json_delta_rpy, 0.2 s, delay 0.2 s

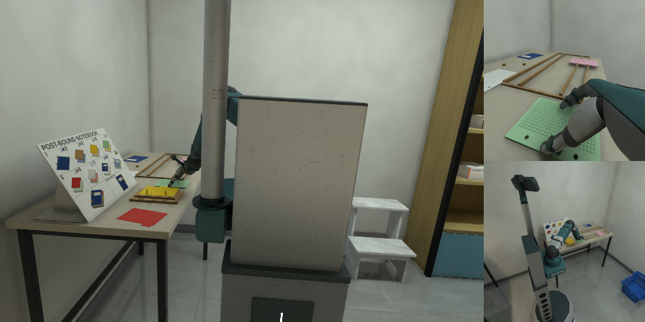R 639 461 20, 7 62 -78, 100 -3 7, 73, tips 17 -1 125, 21 76 125, 5 98 125. Base. Camera -679 85 477, 97 4 -25, 5 -100 6

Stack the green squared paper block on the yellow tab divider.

{"arm": {"position": {"x": -0.2, "y": 0.1, "z": 3.1}, "grip": 0.58, "thumb": {"thumb_x": 0.1, "thumb_y": 2.6, "thumb_z": -0.4}, "index": {"index_x": 0.0, "index_y": -1.4, "index_z": 0.0}, "middle": {"middle_x": 0.0, "middle_y": -1.0, "middle_z": -0.2}}}
